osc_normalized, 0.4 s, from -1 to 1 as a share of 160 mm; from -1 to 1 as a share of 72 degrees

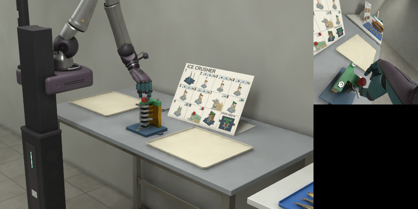R 318 -249 176, 0 0 -100, -2 -100 0, 22, tips 15 21 124, 15 72 126, 6 44 74, -10 41 65, -21 38 59. Base. Camera -1142 -1862 813, 66 69 -30, 72 -69 0

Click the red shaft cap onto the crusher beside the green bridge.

[0.003, -0.001, -0.047, 0.000, 0.000, 0.000, 0.54, 0.000, 0.000, 0.000, 0.000, 0.000, 0.000, 0.000, 0.000, 0.000, 0.000, -0.006, 0.004, -0.002, 0.007, 0.007, 0.000, 0.000, 0.000]
